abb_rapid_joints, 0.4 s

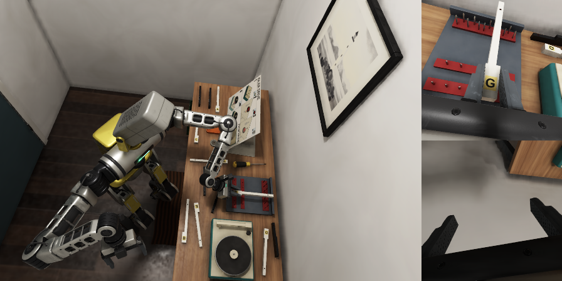R joints 112 78 -71 126 -87 110 -101, 358 -343 315, 40 -15 -91, 53 84 9, 110. L joints 93 35 -115 111 -148 92 121, 529 217 96, 69 45 -56, 55 -83 1, 22. Torso joints 390. Base. Camera 581 -343 1404, -23 47 -85, 80 59 11
T_ROB_R: MoveAbsJ [111.7,77.9,-71.4,126.0,-86.5,110.3,-101.3], vmax, fine, tool0;
T_ROB_R: g_MoveTo 110.0;
T_ROB_L: MoveAbsJ [92.8,34.5,-115.4,110.7,-147.5,92.4,120.6], vmax, fine, tool0;
T_ROB_L: g_MoveTo 21.7;
Set_torso [390.1];
Set_base [0.0,0.0,0.0];

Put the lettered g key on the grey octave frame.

T_ROB_R: MoveAbsJ [111.7,77.9,-71.4,126.0,-86.5,110.3,-101.4], vmax, fine, tool0;
T_ROB_L: MoveAbsJ [91.5,34.0,-115.7,109.7,-148.4,92.3,121.5], vmax, fine, tool0;
T_ROB_L: g_MoveTo 0.0;
